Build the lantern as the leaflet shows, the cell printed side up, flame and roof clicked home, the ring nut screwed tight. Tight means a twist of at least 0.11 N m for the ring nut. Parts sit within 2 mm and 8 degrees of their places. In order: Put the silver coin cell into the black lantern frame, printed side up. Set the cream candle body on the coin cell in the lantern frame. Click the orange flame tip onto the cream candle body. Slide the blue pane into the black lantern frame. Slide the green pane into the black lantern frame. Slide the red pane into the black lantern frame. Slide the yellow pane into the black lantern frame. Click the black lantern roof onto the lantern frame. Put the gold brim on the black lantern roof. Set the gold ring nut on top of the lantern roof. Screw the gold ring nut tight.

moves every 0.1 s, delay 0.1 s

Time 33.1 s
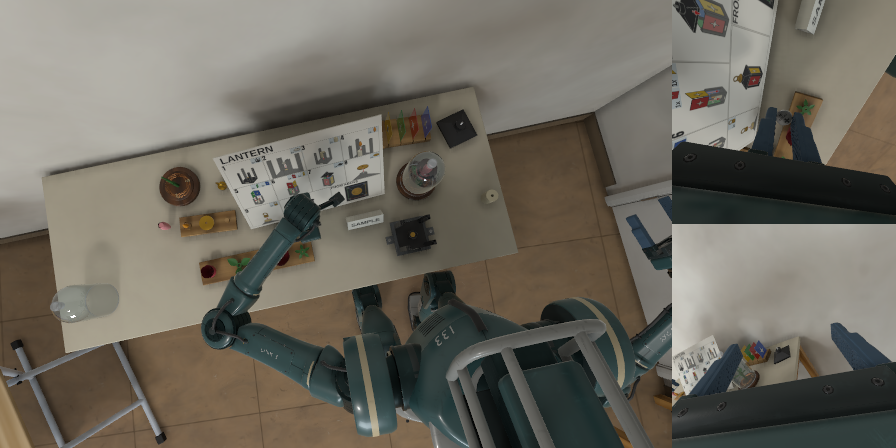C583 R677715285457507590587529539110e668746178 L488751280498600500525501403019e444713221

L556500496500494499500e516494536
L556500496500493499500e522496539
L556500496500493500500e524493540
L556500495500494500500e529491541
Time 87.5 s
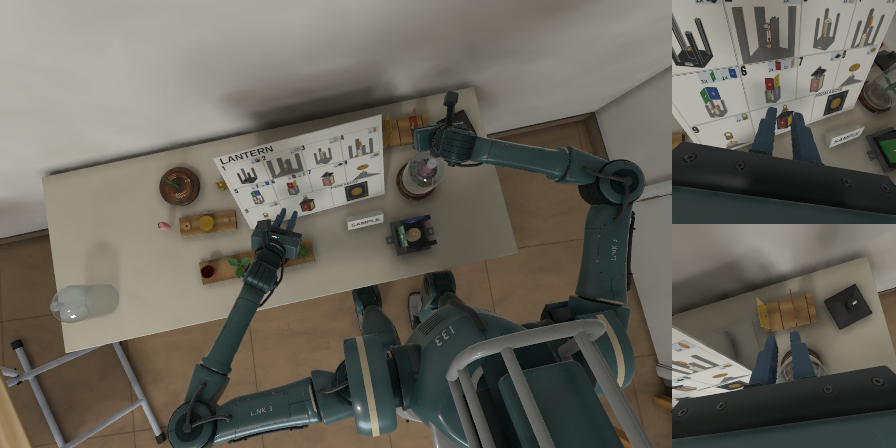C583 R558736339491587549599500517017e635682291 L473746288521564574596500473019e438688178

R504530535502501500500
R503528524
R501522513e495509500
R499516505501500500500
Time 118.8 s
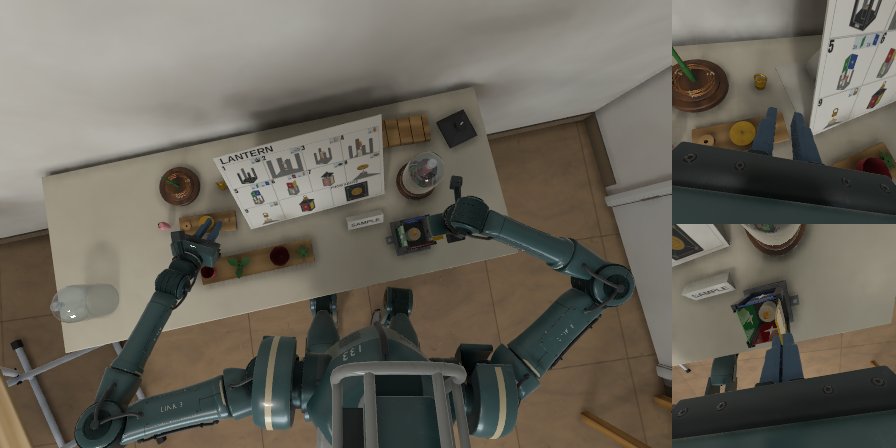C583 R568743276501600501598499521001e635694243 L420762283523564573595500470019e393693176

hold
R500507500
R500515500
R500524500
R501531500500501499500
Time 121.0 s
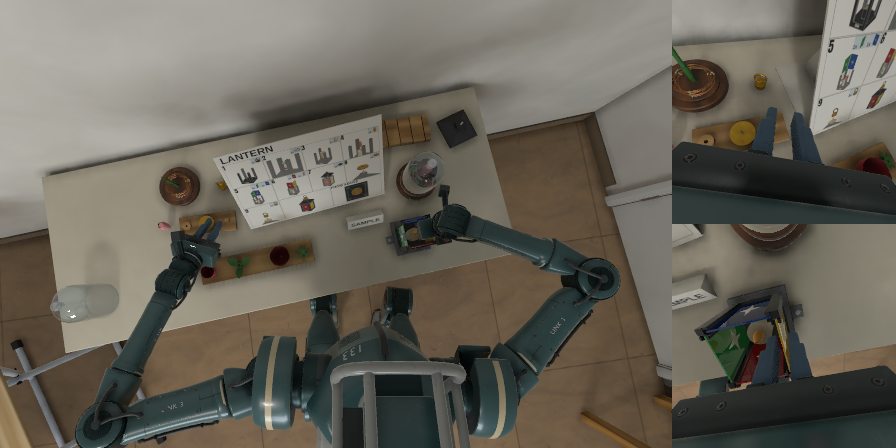C583 R567765276501600501598499521013e636704245 L420762283523564573595500470019e393693176

R506474505502500501500
R516476512505500501500
R530483521509500502500
R540488528513500503500
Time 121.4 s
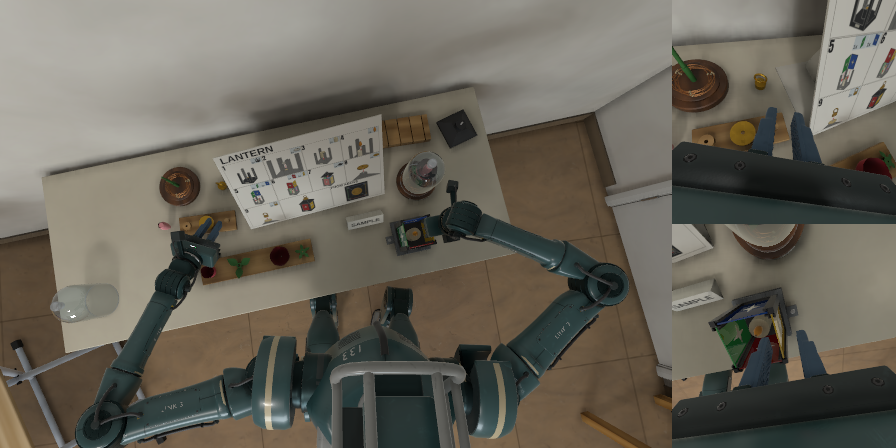C583 R571756278501600505598498521036e638700242 L420762283523564573595500470019e393693176

R545490532515501503500
R545492535516501503500
R542494538516500503500
R537498543517500503500
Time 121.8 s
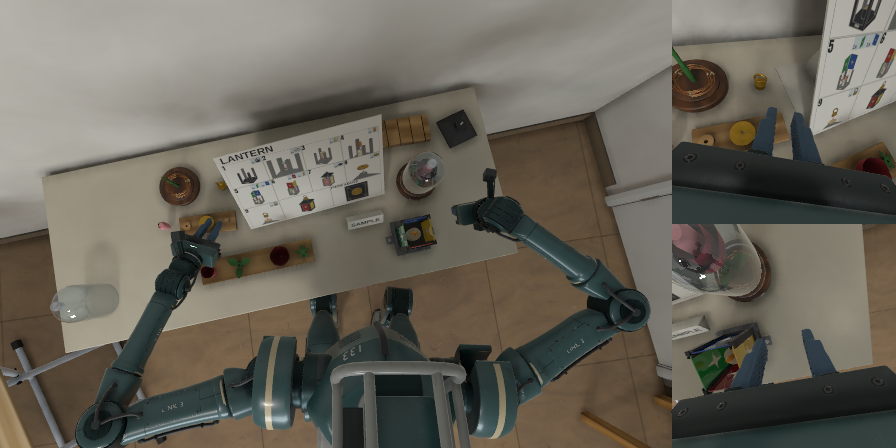C583 R588751291496597525598499520044e648701229 L420762283523564573595500470019e393693176

R530502549518501504500e505505491
R519507553518501504500
R510511556517501503500
R501515556516501503500
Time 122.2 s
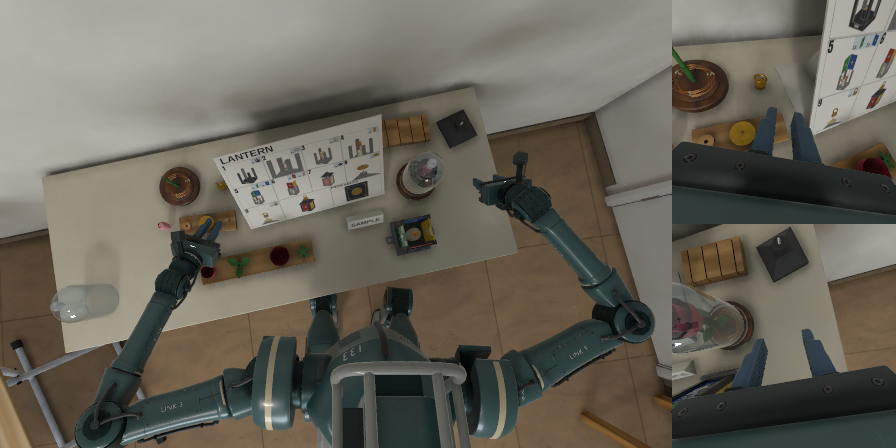C583 R601752312491587548598500519044e651704224 L420761283523564573595500470019e393693176

R494518555516501503500
R490519553515501503500
R489519552514500503500e479514527
R491518545512500502500
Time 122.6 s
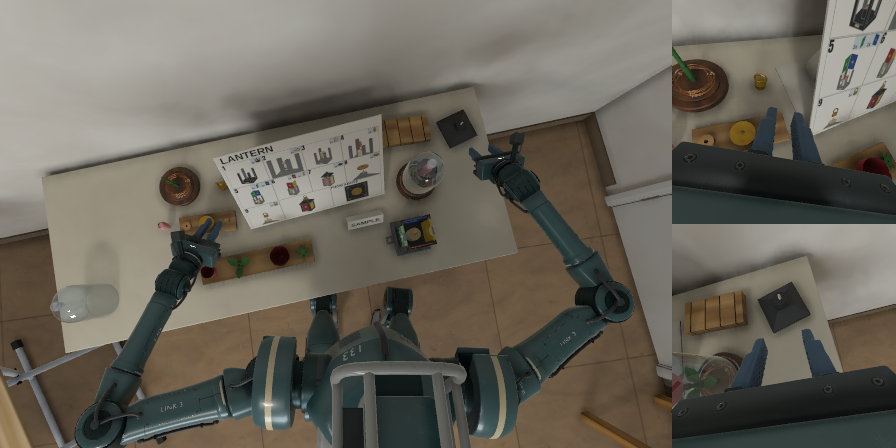C583 R600758335488575566598500519044e645710234 L420762283523564573595500470019e393693176

R493519534509500502500
R494518523506501502500
R496515513
R497511505501500500500
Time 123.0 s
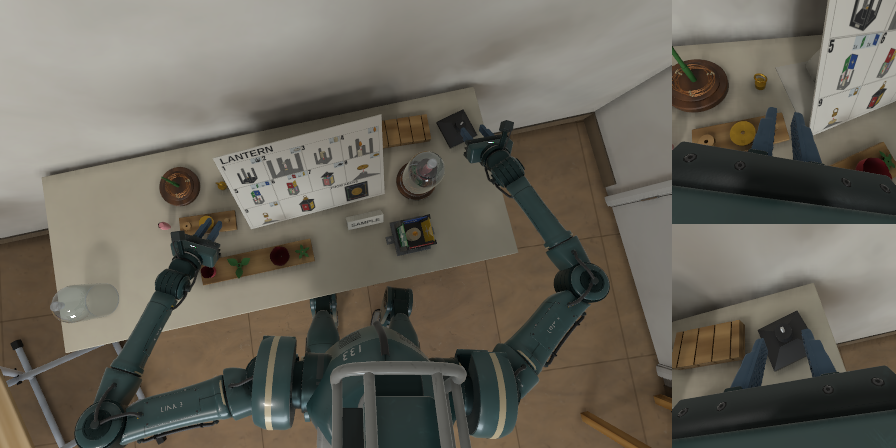C583 R597766350486565575598500519044e637716242 L420762283523564573595500470019e393693176

hold
hold
R499500500
hold
R499503502
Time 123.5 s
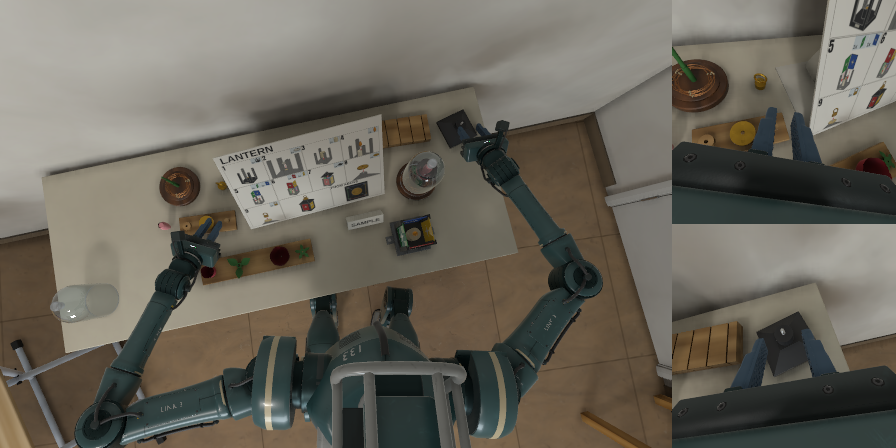C583 R597769351486564575598500519044e636718243 L420762283523564573595500470019e393693176

R498508506
R496514510
R494518513500499500500
R495519513
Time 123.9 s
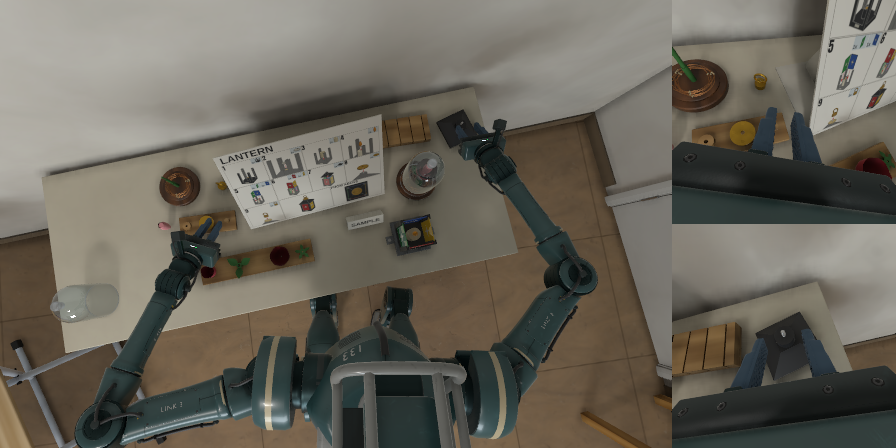C583 R596772354485564575598500519044e634719245 L420762283523564573595500470019e393693176

R497516511
R498512508
R499509506
R499506504
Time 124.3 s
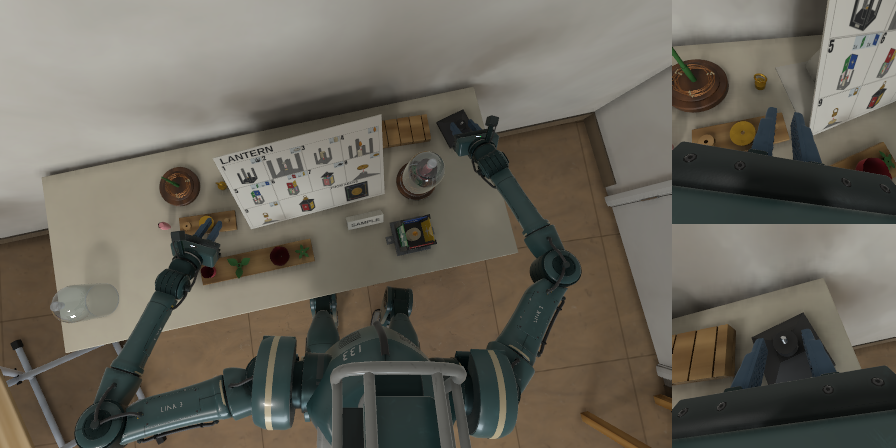C583 R594779358485564575598500520044e628723249 L420762283523564573595500470019e393693176

R500502502
R500500501
hold
R500500500500500500460
R500500500500500500460
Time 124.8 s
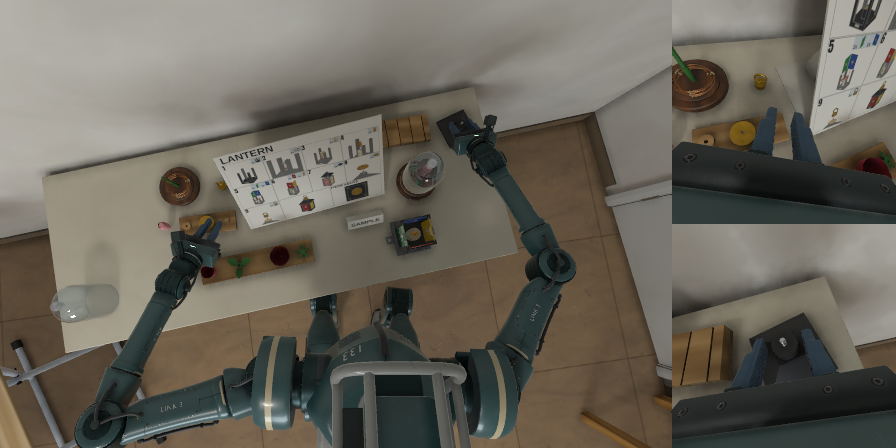C583 R594780360485564575598500520044e626724250 L420762283523564573595500470019e393693176

R500500500500500500460
R500500500500500500467
hold
hold
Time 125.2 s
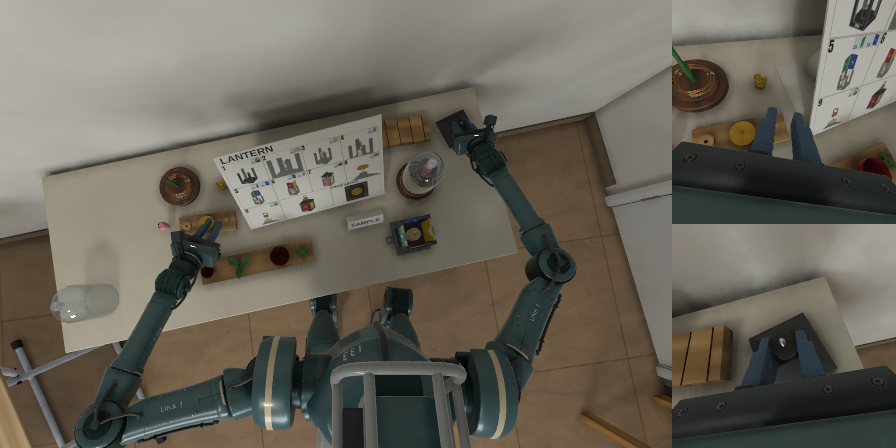C583 R594780360485564575598500520028e626724250 L420762283523564573595500470019e393693176

R500496500
R500490500
R500485501
R500485500
R500490500
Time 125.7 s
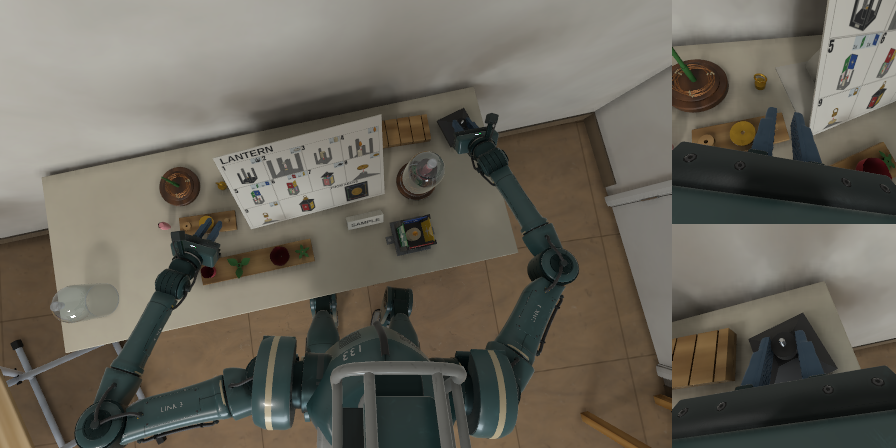C583 R594777360485564575598500520028e627722250 L420762283523564573595500470019e393693176

R500495500
hold
hold
hold
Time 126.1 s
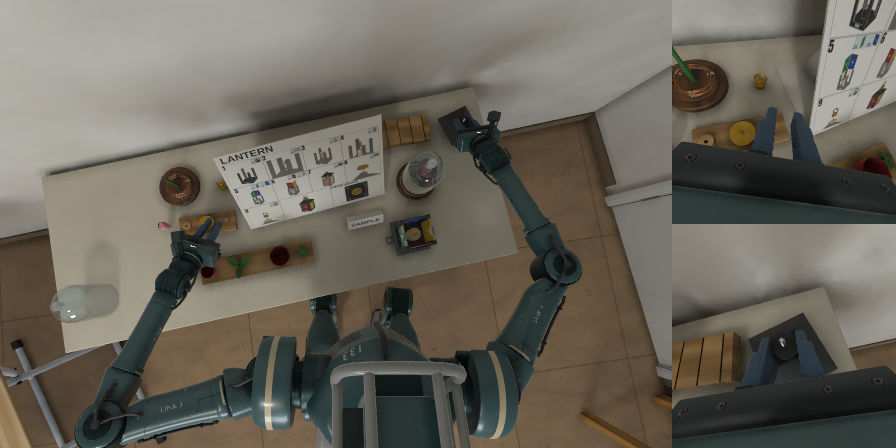C583 R594774360485564575598500520028e628721249 L420762283523564573595500470019e393693176

R502496494500497500500
R504490486500494500500e517489488
R508480475501489500500
R511473466500485500500
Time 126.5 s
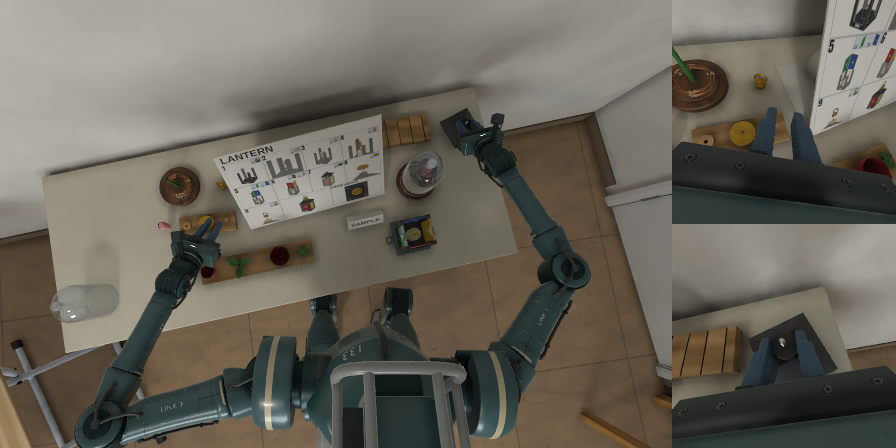C583 R595772357482564574597500524028e631719247 L420762283523564573595500470019e393693176

R513469460500483501500
R513468457500482501500
R513468457500482500500
R513468456500481500500
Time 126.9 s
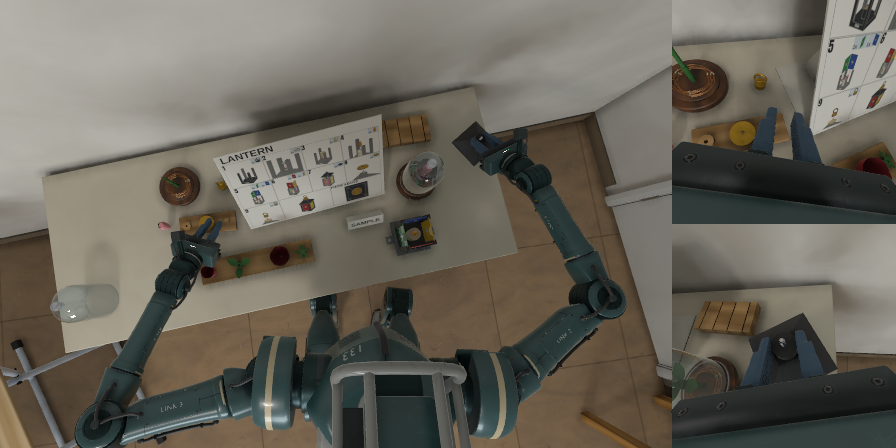C583 R601759338464564567588500548028e645714233 L420762283523564573595500470019e393693176

R509469456500480501500
R505472455500480501500
R498476455500480500500
R493481456500480500500
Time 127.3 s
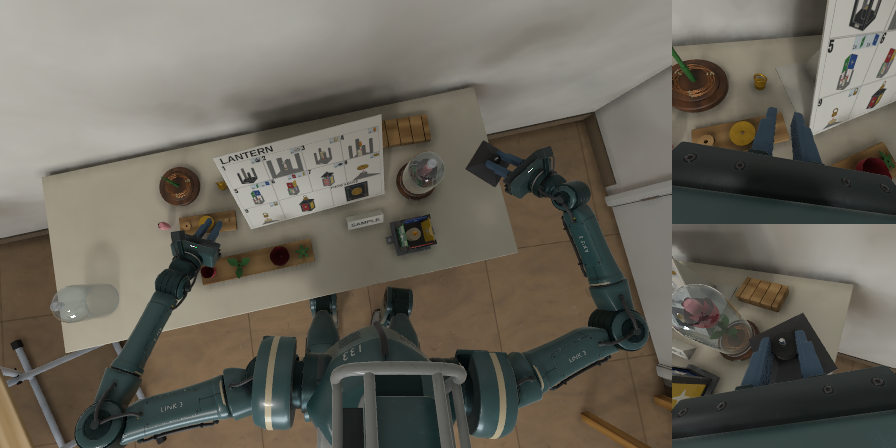C583 R604748322449564557574500567028e654711218 L420762283523564573595500470019e393693176

R486486457500480501500
R481489458500480501500
R475493458500481500500
R471496459500481500500
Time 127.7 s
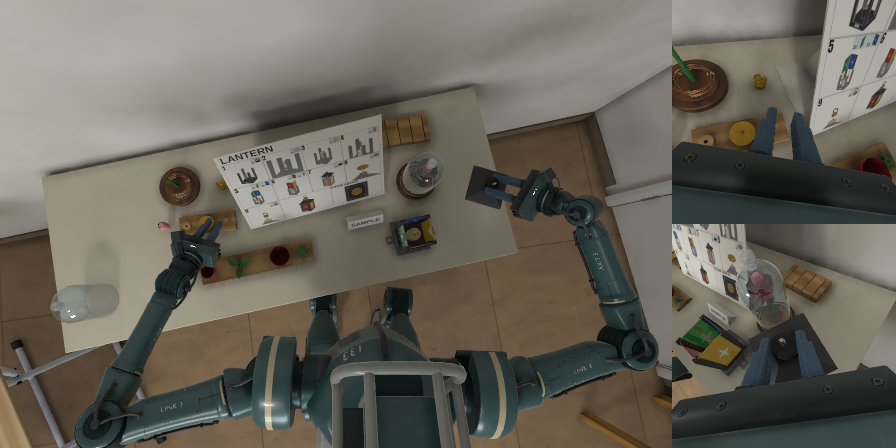C583 R598741302433564538550500587028e657710209 L420762283523564573595500470019e393693176

R469499460500480500500
R468499460500480500500
R469500461499481500500
R471501464499483500500e501496501
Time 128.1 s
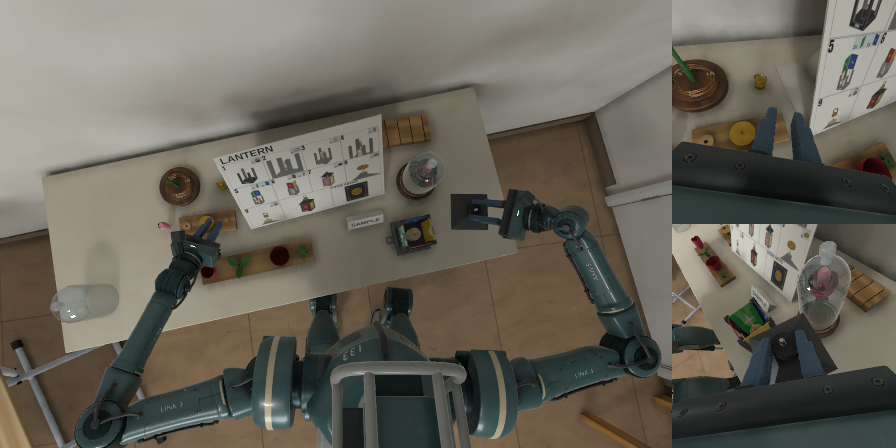C583 R585741284426564518523499597028e658710206 L420762283523564573595500470019e393693176

R475504472500487501500e499498502
R480507481500491501500
R486511490500495500500
R492510497
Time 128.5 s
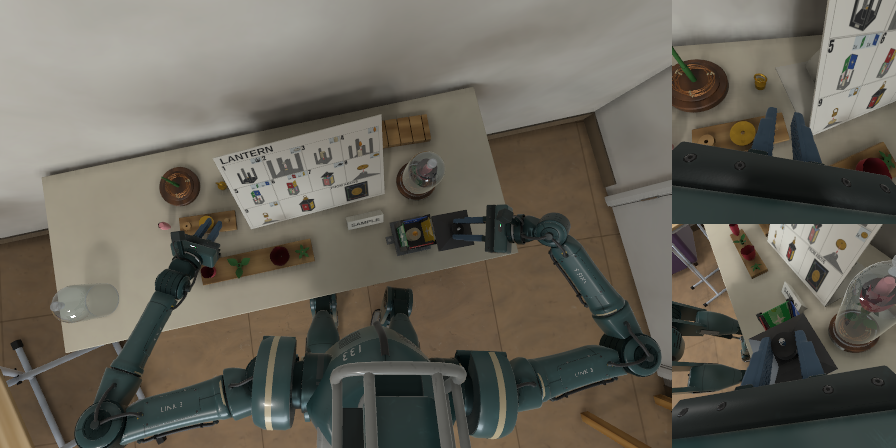C583 R575743273423564505506500600028e658709206 L420762283523564573595500470019e393693176

R496506500
hold
hold
hold
R492501501499500500500
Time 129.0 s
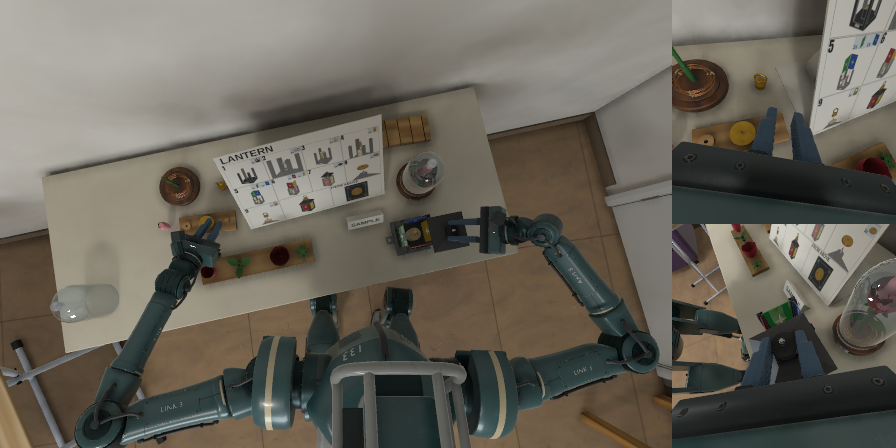C583 R574745273424564505506500600028e657710207 L420762283523564573595500470019e393693176

R483502501
R471503501499499500500
R464504502499499500500
R467505502499499500500
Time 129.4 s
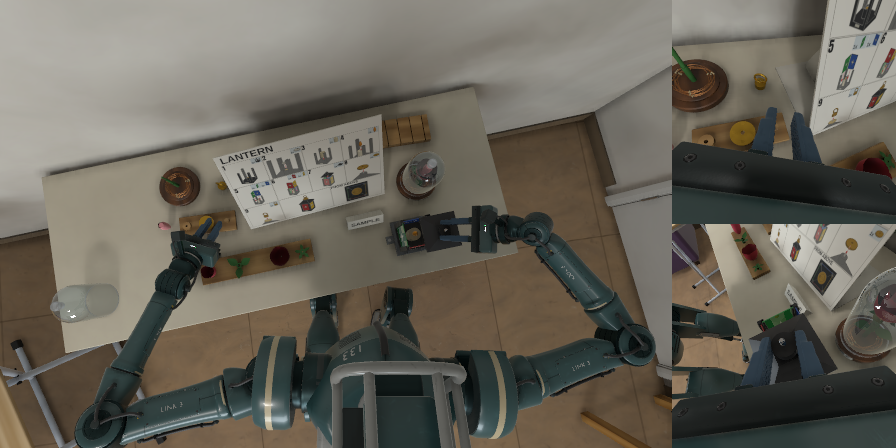C583 R567746273424564503505501600028e656711212 L420762283523564573595500470019e393693176

R477507501
R488510500
R495511500
R499510500
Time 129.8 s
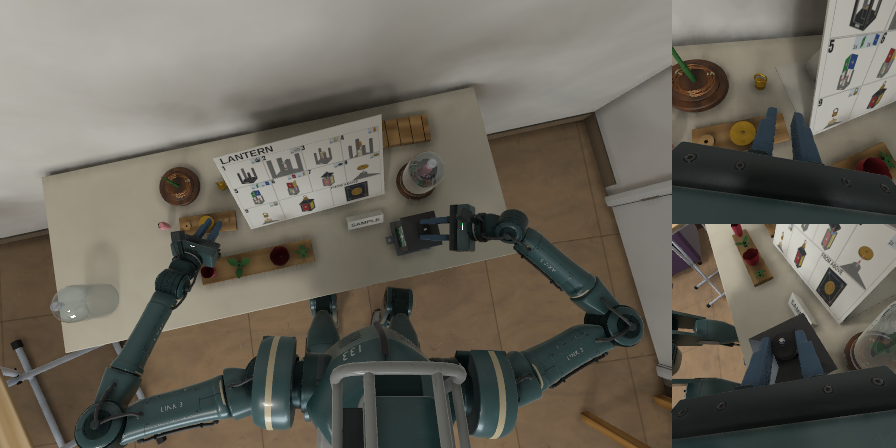C583 R557749274424565502504502600028e653714220 L420762283523564573595500470019e393693176

R500508500
R500506500
R500504500
hold
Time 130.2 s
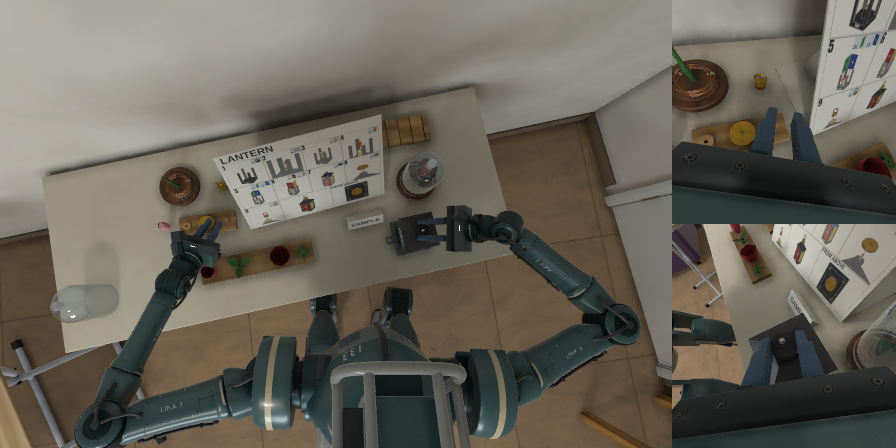C583 R556752274423564502504501600028e653715220 L420762283523564573595500470019e393693176

hold
R501506501
R501510500
R501514500
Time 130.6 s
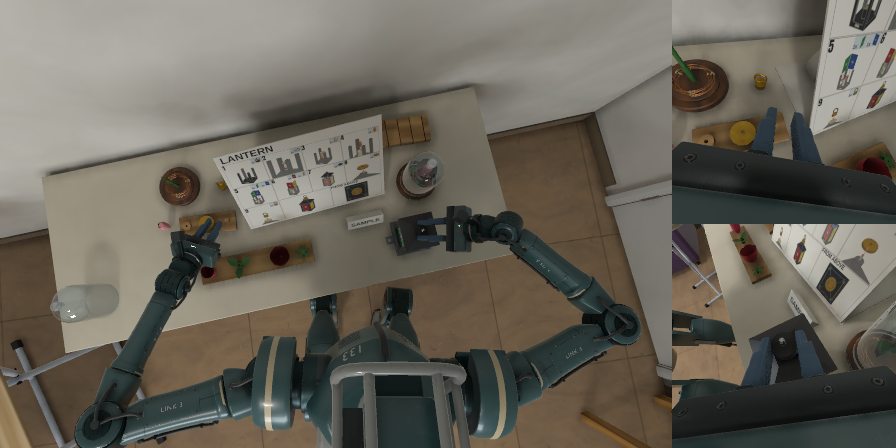C583 R556752274423564503504501600028e653715220 L420762283523564573595500470019e393692176

R501518500e499500502
R501520501e498500504
R501523501e498504503
hold
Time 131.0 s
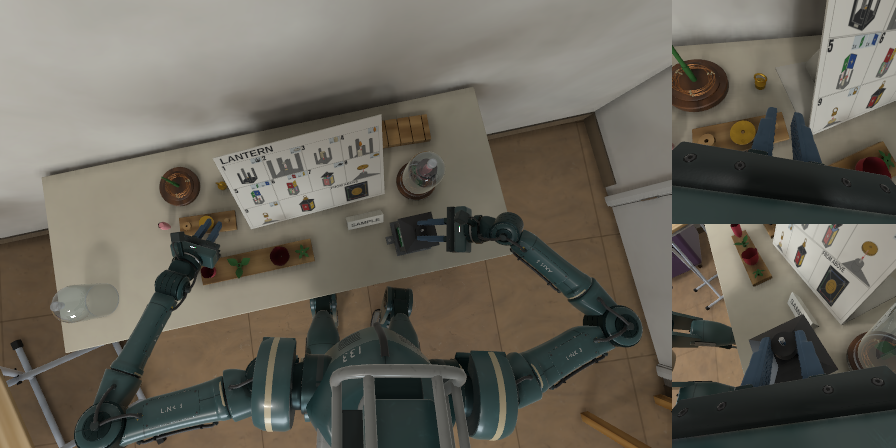C583 R556753274422562503504500600028e653714219 L420761283523564574595500470019e393693176

R501522501
R501516501
R501509501
R501503501
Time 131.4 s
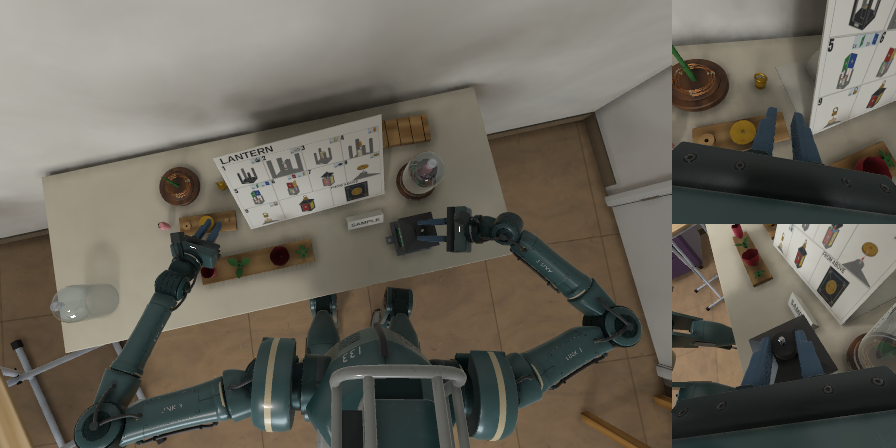C583 R556753274421561503504500600028e653715219 L420762283523564574595500470019e393692176

R501498501
R501497500
R501497500
hold
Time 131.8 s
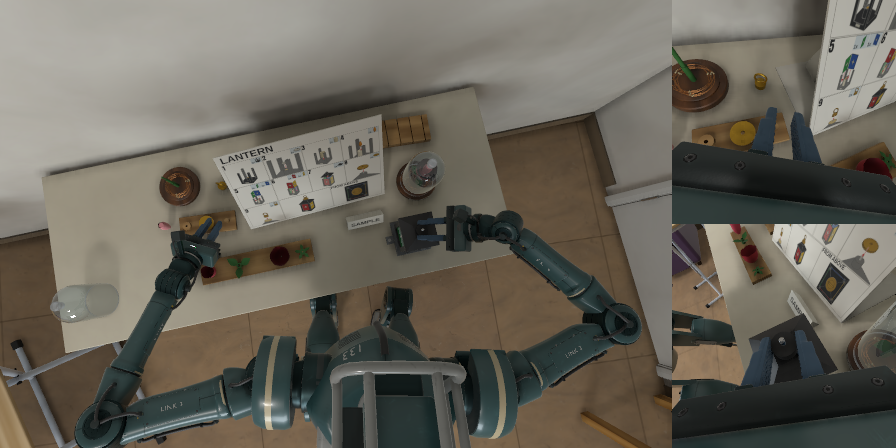C583 R556753274423564502504501600028e653714220 L420762283523564573595500470019e393693176

hold
hold
R501501500
R501503500
R501504500
